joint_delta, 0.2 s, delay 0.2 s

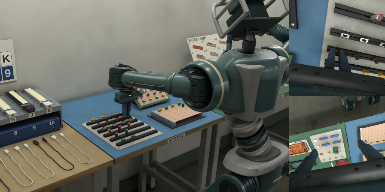R joints 124 76 -88 120 -64 115 -130, 311 -332 309, 0 0 -100, 0 100 0, 110. L joints 87 28 -103 74 -89 75 -133, 546 163 23, 0 0 -100, 0 100 0, 11. Torso joints 358. Base. Camera -688 1099 732, 71 -60 -37, -64 -77 3

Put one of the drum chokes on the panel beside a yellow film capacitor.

L521506509516509522507498 B500500500
